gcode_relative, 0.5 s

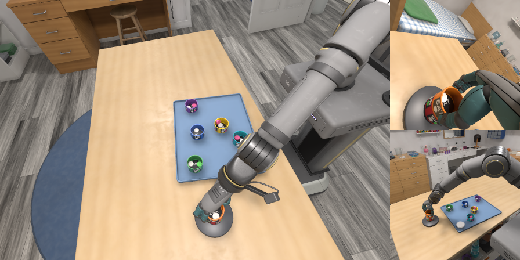R 553 315 74, 0 0 -100, 96 27 0, 44, tips 12 9 104, 21 66 105, 5 66 105. Base. Camera 597 437 606, -8 -58 -81, -97 23 -6

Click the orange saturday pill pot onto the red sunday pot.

G91 G1 X-0.4 Y0.4 Z-0.3 A0.0 B0.0 C0.0 S49.3
M100 (thumb) -2.5 -31.9 6.6
M100 (index) 2.1 15.8 2.5
M100 (middle) 0.0 15.5 3.2
